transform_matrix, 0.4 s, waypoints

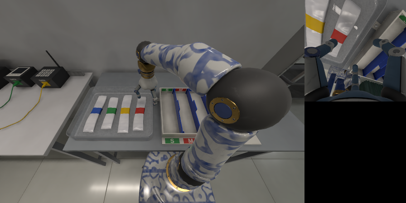R 396 169 135, 1 -2 -100, 0 -100 2, 97, tips 0 -56 147, 49 28 147, -49 28 147. Base. Head 0 52. Camera 15 151 569, 62 0 -78, 0 -100 0
matrix: 1.000 -0.001 0.011 0.396 -0.001 -1.000 -0.022 0.169 0.011 0.022 -1.000 0.135; gripper: 0.097; thumb: 0.000 -0.056 0.147; index: 0.049 0.028 0.147; middle: -0.049 0.028 0.147
base: 0.000 0.000 0.000
head: 0.001 0.900

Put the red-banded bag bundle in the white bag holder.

matrix: 1.000 0.000 0.015 0.404 0.000 -1.000 -0.013 0.218 0.015 0.013 -1.000 0.087; index: 0.049 0.028 0.146; middle: -0.049 0.029 0.147
head: -0.002 0.898
